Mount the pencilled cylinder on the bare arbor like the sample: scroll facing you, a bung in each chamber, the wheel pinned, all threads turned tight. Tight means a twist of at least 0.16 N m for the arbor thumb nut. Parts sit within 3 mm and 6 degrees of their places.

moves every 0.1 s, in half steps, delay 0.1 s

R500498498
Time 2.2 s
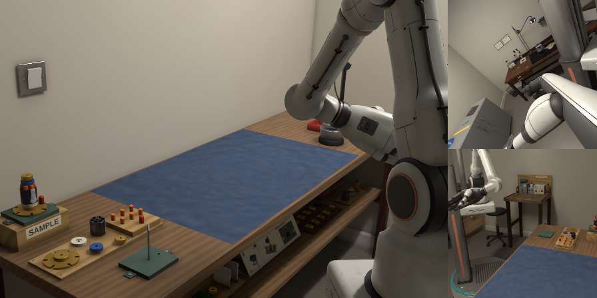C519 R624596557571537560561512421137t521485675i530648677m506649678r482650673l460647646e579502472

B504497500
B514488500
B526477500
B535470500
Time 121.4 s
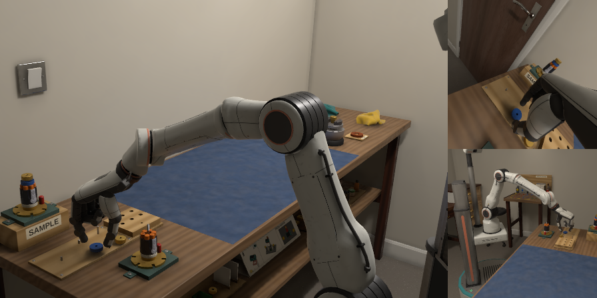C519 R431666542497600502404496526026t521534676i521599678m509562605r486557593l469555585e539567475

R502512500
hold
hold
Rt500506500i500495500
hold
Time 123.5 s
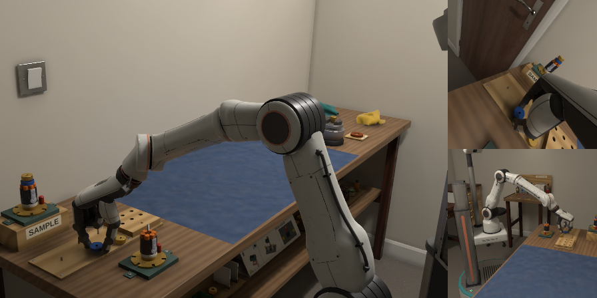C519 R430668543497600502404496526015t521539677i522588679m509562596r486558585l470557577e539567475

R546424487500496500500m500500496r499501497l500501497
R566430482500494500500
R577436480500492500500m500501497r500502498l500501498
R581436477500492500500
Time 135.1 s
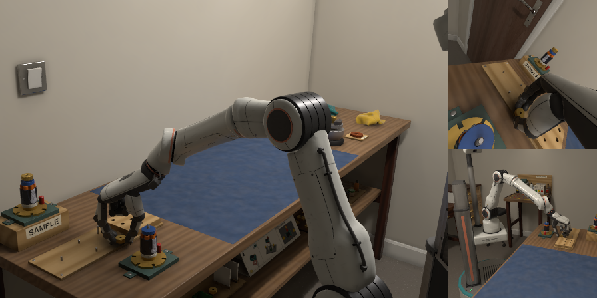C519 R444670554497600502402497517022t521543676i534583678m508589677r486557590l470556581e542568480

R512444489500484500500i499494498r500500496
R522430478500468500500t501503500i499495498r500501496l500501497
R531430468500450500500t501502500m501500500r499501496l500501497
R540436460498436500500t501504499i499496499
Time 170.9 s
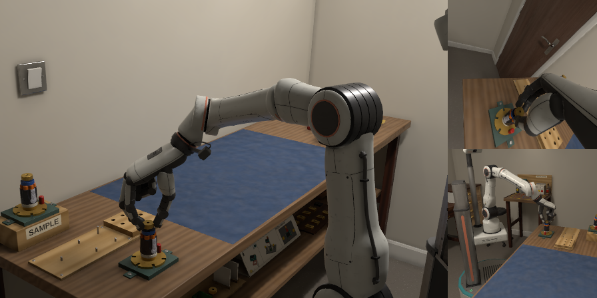C519 R465647533498600500400498492019t521545677i534586678m509585678r486560580l469559572e560559461

R499498496504554501500
R499498496504550501500
R499498496502546501500
R497498497502540501500
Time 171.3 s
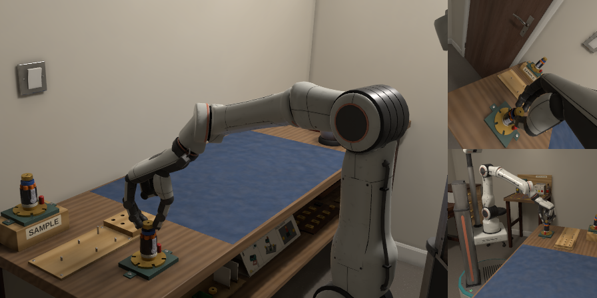C519 R465647532498600501406497534019t521545677i534586678m509585678r486562580l469559572e567558452

R498498499502538500500
R500498498502538500500
R500500498502536500500
R498498499502536500500
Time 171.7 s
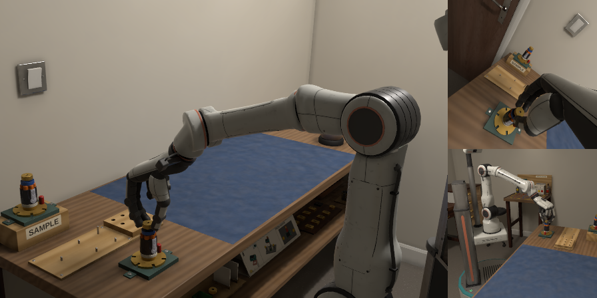C519 R465647532498600502422497563019t521546677i534586678m509585678r486562580l469559572e571558448

R498498499502538500500
R498498499502540500500
R498498499500544500500
R498498500500550500500
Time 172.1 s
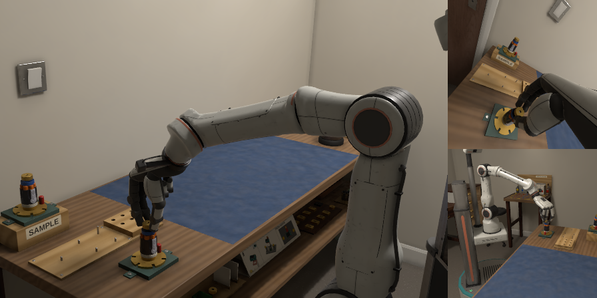C519 R465647532498600502440497580019t521545677i534586678m509585678r486562580l469559572e571558448

R498498500501562498500
R498498500501574498500
R496498501501586498500
R496498501501592498500
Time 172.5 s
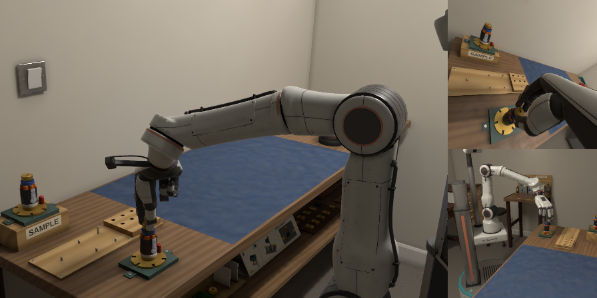C519 R465647532499600502481498598019t521545677i534586678m509585678r486562580l469559572e565558451

R498498500501594498500
R499498502501594498500
R499498502500596498500
R499498504500596498500
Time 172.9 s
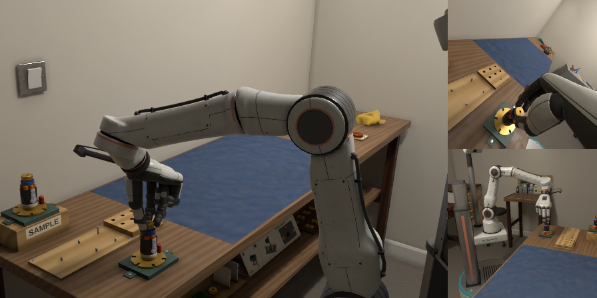C519 R465647532500600502549498587019t521545677i534586678m509585678r486562580l469559572e546561459

R499498504500594498500
R501498504500594498500
R501500504498576499500t502507498i500497499m500497498
R501500504498544500500t501500500i500499500m500499500
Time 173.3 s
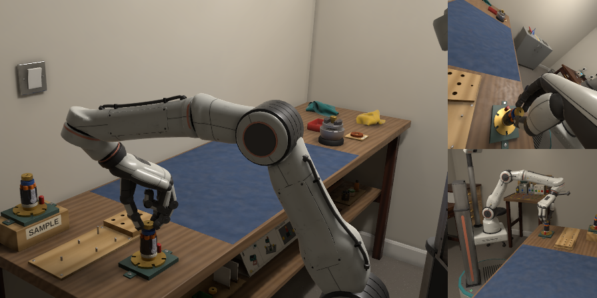C519 R465647532502600501594498535019t521545677i534586678m509585678r486562580l469559572e527571470

R502498501500518500500t500499500i500501500m500501500
R502498501500506500500t501498500i500502500m500501500
Rt501498500i500503500m500502500
Rt501498500i500503500m500502500
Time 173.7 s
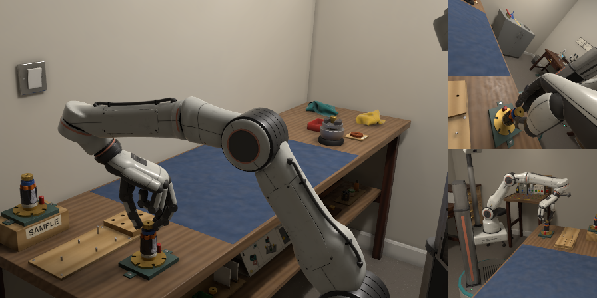C519 R465647532502600500599498514023t520543677i534587678m509587678r486562580l469559572e523575474

Rt500497500m500503500
R502498500500480500500t500499500
R502498500500444500500m500502500r500497504l501498505
R503496497500418500500i500501500r500498504l500498504
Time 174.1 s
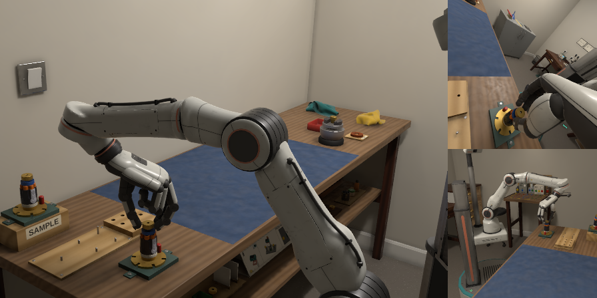C519 R465647532502600500598498520029t521541677i534590678m509590678r486562580l469559572e523574473

R503494495500408500500t501501500r500497508l501498508
R501496498502404501500r500499505
R501496498502404501500l500500504
R501496498500404502500r500500503l500500502
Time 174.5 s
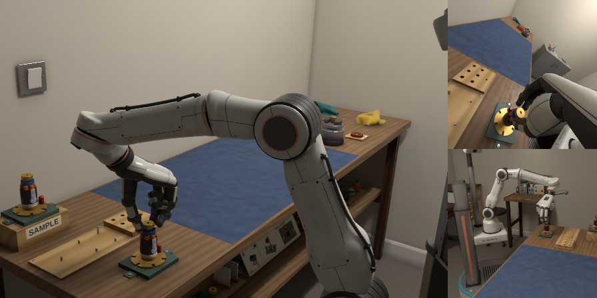C519 R465647532502600501565498576029t521541677i534591678m509591678r486558588l470556580e539564462

R501496498500404502500l500500502
R503496497501406504500r500500503
R503496497501408504500r500499502l501499501
R503496497501416504500
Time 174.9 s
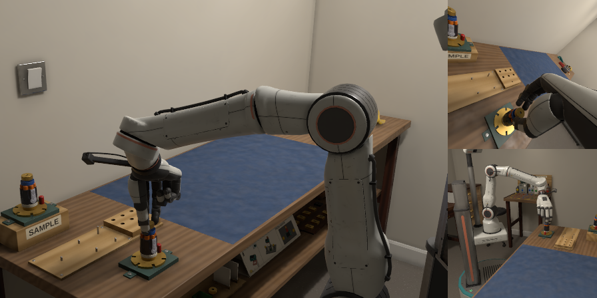C519 R465647532502600502499498600029t522541677i534591678m509591678r486558591l469556583e559558454

R502498500501428504500r500500501
R502498500501442504500r500500501l500500501
R502498500501452504500
R502496501501458504500r500500501
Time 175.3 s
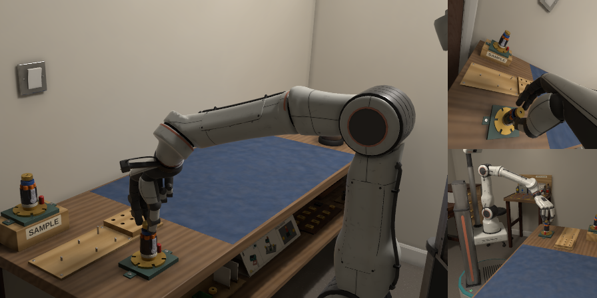C519 R465647532500600502447498585029t522541677i534591678m509591678r486557593l470555584e570558449

R502498501499460502500
R502498500499464502500
R502498500500464502500
R502498500500464502500
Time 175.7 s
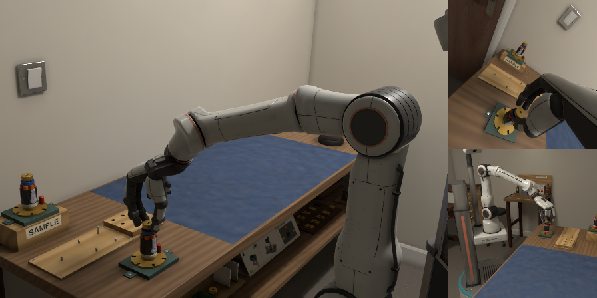C519 R465647532499600502424497565029t522541677i534591678m509591678r486557593l469556584e571558448

R500498502499464502500
R500498500498462500500
R500500500498458500500
R500500500498454500500
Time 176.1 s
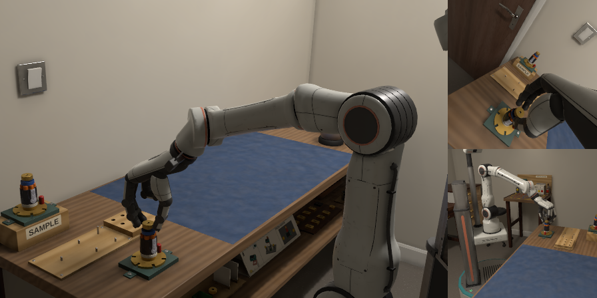C519 R465647532498600503409497542029t522541677i534591678m509591678r486557593l469556584e569558450

R500500500499448502500
R502498500499442502500
R502498501498436500500
R500500502498430499500
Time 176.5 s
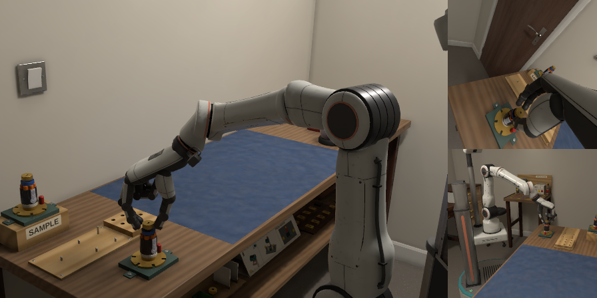C519 R465647532497600502400497504029t522541677i534591678m509591678r486557593l469556584e563558457

R500502500498424499500
R502502500498420499500
R502500500498418499500
R500500500497416497500t500506500i500495500m500494500
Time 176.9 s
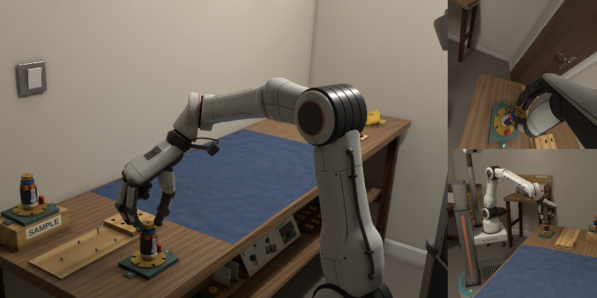C519 R465647532496600502414498450029t522541677i534591678m509591678r486557593l469556584e553562471

R500500500497416497500
R500502500497434497500t500502500i500495500m500494500
R500502498497468497500t499499499i500495500
Rt499506498i499498499m500497498
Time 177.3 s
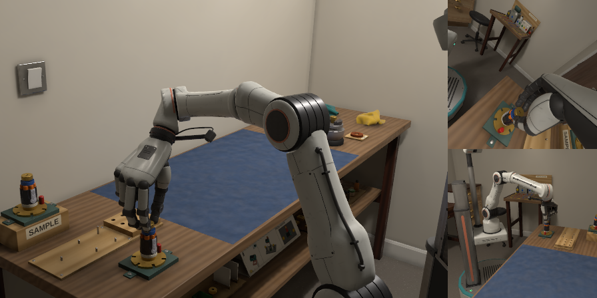C519 R465647532496600500456498410022t522544677i534587678m509586679r486557593l469556584e541570484

Rt500512497i499497498m500497498r500500497l501500497
R502498500t501517496i498495498m499495498r500500496l501501496
Rt501512498i499496499m500497499r500500496
R501498498500504498500t501512497i499495499m500496498r500500496l501501496
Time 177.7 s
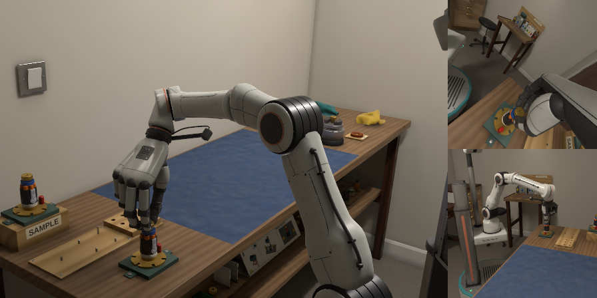C519 R465647532498600499459498409020t522545677i534586678m509585678r486557591l470556582e540571486

R501498498500518500500t501513497i499494498m500495498r500500496
R501498498500546500500t501514496r500501496l501501497
R503498495500568500500r499501496l500501497
R501498496500580502500t502514496r499501496l500501497
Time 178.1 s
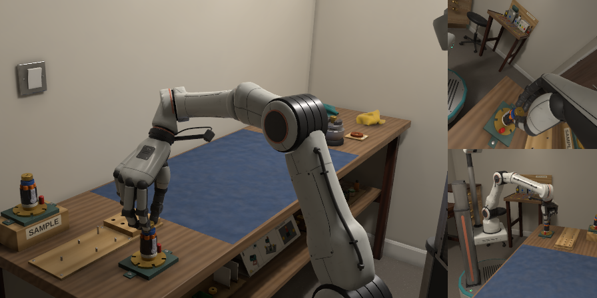C519 R465647532498600499445498417019t521545677i534586678m509585678r486557586l470557578e543569483

R501498496502584501500r499501496l500501497
R501498496502584501500
R501498496503580503500t504514497r500502498l500501498
R501498496503574503500
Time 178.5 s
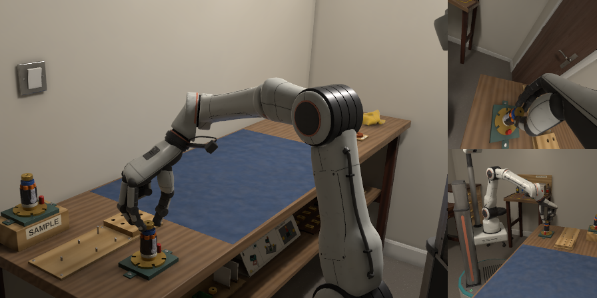C519 R465647532499600499407499464019t520545677i534586678m509585678r486558581l469559574e555561469

R499498496503568503500
R499498496502564501500t504514496m500494498r499502499
R499498496504556501500
R500498498504550501500
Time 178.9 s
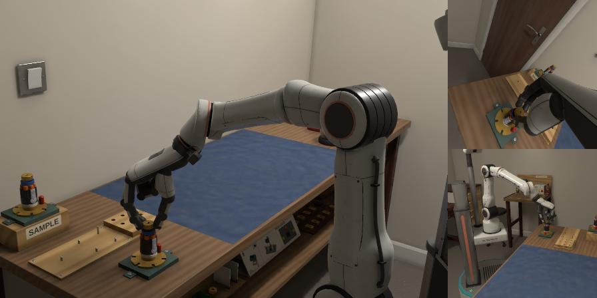C519 R465647532498600500401498515019t520545677i534586678m509585678r486560580l469559573e564558455

R500498498502544501500
R498498499502540500500
R498498499502538500500
R498498499502536500500
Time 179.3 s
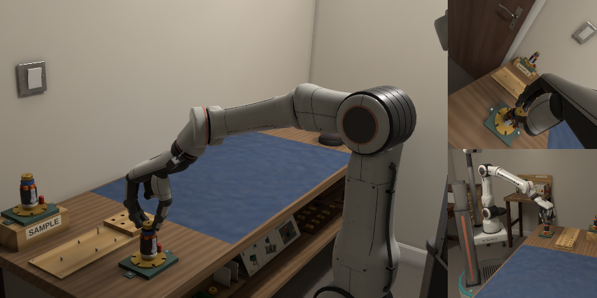C519 R465647532498600501412497548019t521545677i534586678m509585678r485561580l469559573e569558450

R498500499502536500500
R498500499502536500500
R498498499502536500500
R498498499502538500500
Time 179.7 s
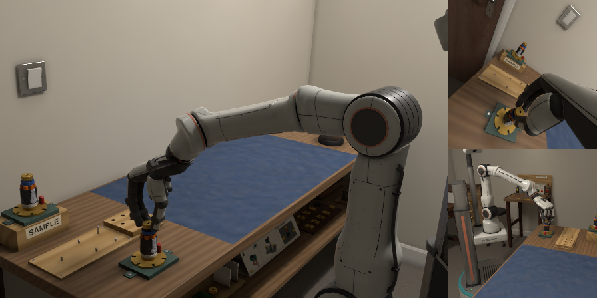C519 R465647532498600502431497572019t521545677i534586678m509585678r485561580l469559573e571558448

R498498499502544500500
R498498500502550500500
R498498500501560498500
R498498500501574498500
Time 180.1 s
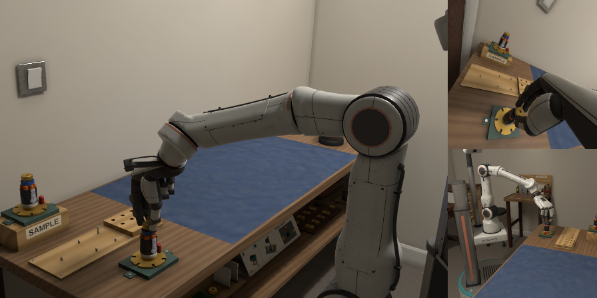C519 R465647532498600502455497589019t521545677i534586678m509585678r485561580l469559573e570558449

R496498501501584498500
R496498501501590498500
R499498502501594498500
R499498502501594498500t505514496
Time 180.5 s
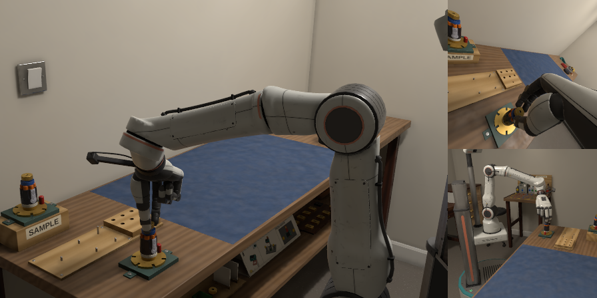C519 R465647532499600502514498599019t521545677i534586678m509585678r485561580l469559573e557559455

R499498502499594496500
R499498502499596496500
R499498504500596498500
R501500504500592498500
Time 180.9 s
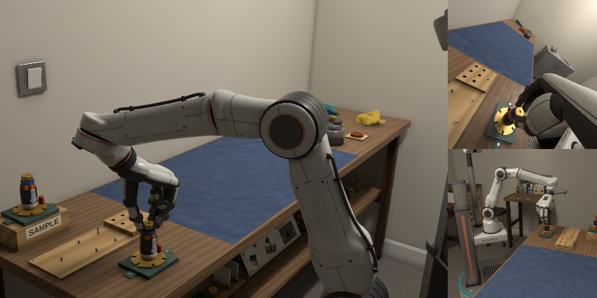C519 R465647531501600502575498566019t523545677i534586678m509585678r485561580l469559573e536566464

R501500504498576499500t501508498i499497499m500497498
R501500504498546499500t500501500i500499500m500499500
R502500501500520500500t500499500i500501500m500501500
Rt501498500i500502500m500501500
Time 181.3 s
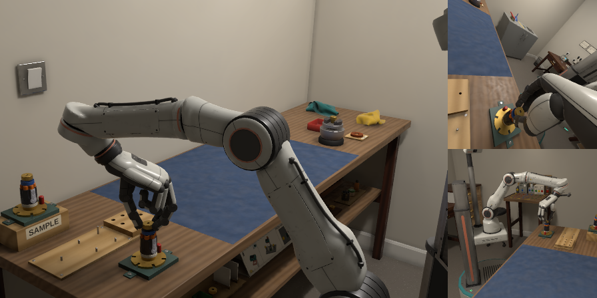C519 R465647532502600500598498517020t522545677i534586678m509586678r485561580l469559573e523575473

Rt501498500i500503500m500502500
Rt501498500i500503500m500502500
Rt500497500m500503500
R502498500500484500500t500499500m500504500r500499502l500499502
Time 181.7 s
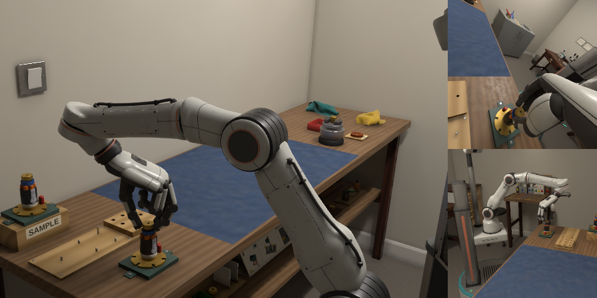C519 R465648532502600500599498515025t523542677i534589678m509588679r485561580l469559573e523575474

R502496500500448500500t499500500r501497505l501497504
R501496498500418500500m500501499r501495506l501496506
R501496498500406500500i500501500r501498508l501498507
R501496498500408502500r500500506
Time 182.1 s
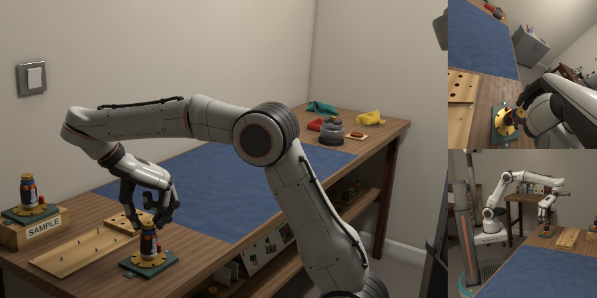C519 R465648532502600500588498548029t522541677i534590678m509592678r486558585l469556577e529570468

R501496498500406502500r499501505l501500505
R503494497502404501500r499500503
R503496497502408501500r500500503
R503496497501408504500
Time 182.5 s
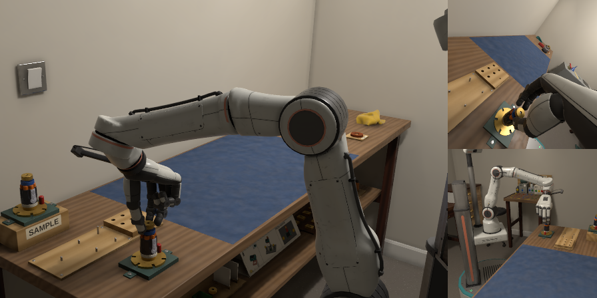C519 R465648532502600501536498593029t522541677i534591678m509591678r486557592l470555584e549561458

R501496498501408504500r500500501
R502496500501416504500
R502496500501428504500
R502496500501440504500
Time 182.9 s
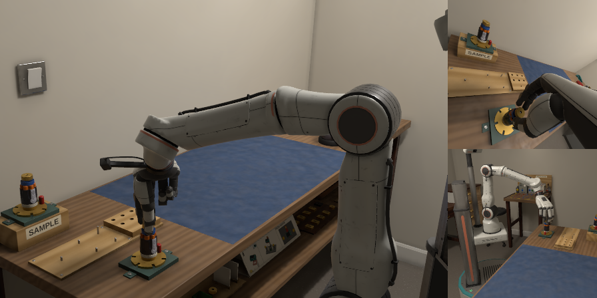C519 R465648532501600502470498595029t522541677i534591678m509591678r486557593l470555584e566558451

R502496500500450502500
R502498501500458502500
R502498501500462502500
R502498501499464502500
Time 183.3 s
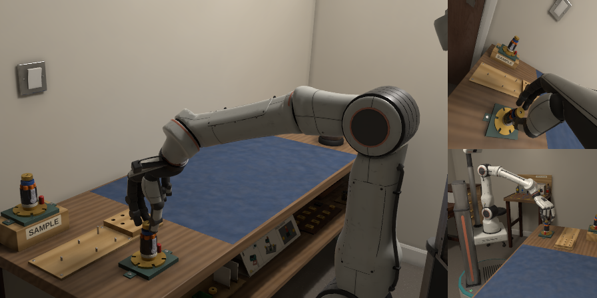C519 R465647532500600503435498576029t522541677i534591678m509591678r486557593l470555584e571558448

R502498500499464502500
R502498500500466502500
R500498500500464502500
R500498502499462502500
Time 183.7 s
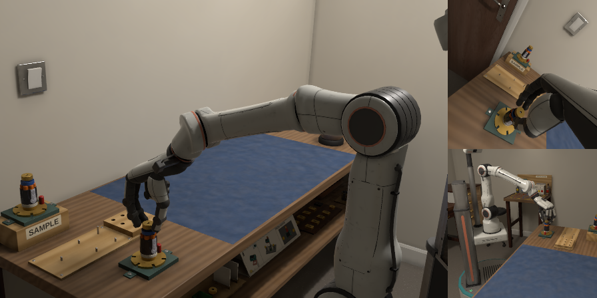C519 R465647532498600503416497553029t522541677i534591678m509591678r486557593l470555584e570558449

R500500502498462500500
R500498500498458500500
R501498498498452500500
R502498500498446500500
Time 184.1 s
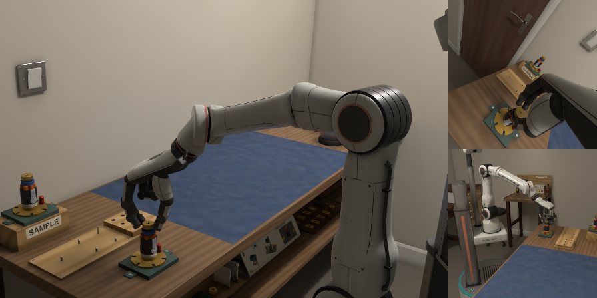C519 R465647532498600503404497529029t522541677i534591678m509591678r486557593l470555584e567558452

R500500502498440500500
R500500500498434500500
R500500500498428500500
R502500500496440499500t500506499i500496500m500495500
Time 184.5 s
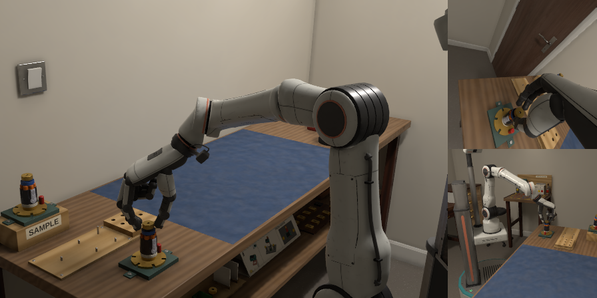C519 R465647532497600502401497485029t522541677i534591678m509591678r486557593l470555584e560559461

R502502501496470499500
R502500500498492499500t499501500i500495500m500495500
Rt499499500i500495500m500495500
Ri500495500m499500500
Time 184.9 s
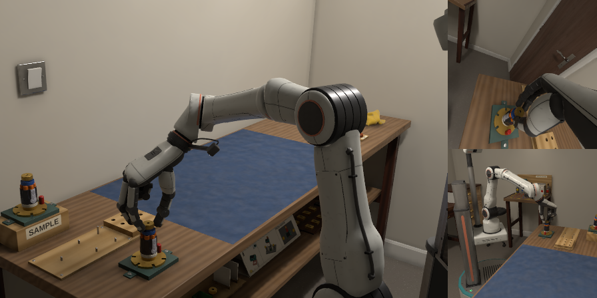C519 R465647532497600501409497458023t522544677i534587678m509587678r486557593l470555584e555561469

Rt501513497i499496499m499496498r500500499l500500499
Rt502526492i498492496m499490495r500500496l500501497
Rt503529491i498490496m500488495l501501496
Rt503525491m500489495r500500496l501501496
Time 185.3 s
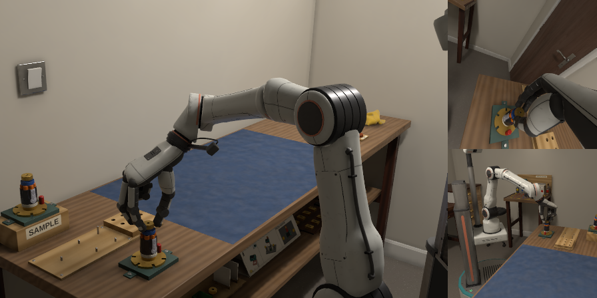C519 R465647532497600500409498458019t521545676i534585678m508585677r486557592l470556583e555561469

Rt503528490i498488495m500488494r500500496l501501497
Rt504531489i497486495m499486494r500501496l501501497
Rt504532488i497485495r500501496l500501497
Rm499486494r500501496l500501497
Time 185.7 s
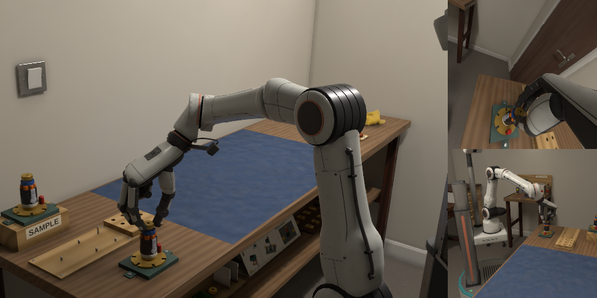C519 R465648532497600500409498459017t521546676i534585677m509585677r486558587l470557578e555561470

R500498498500512500500r499501496l500501497
R499498496500540500500
R499498496500558500500i497485494r500501497l500501497
R499498496502562501500
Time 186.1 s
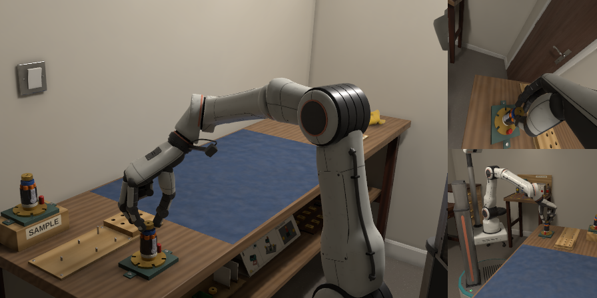C519 R465647533498600500404498471017t522547676i534585678m508583677r486559582l469559574e557560466

R499498496502558501500r500502498
R499498496502554501500
R497498497502550501500
R497498497502544501500
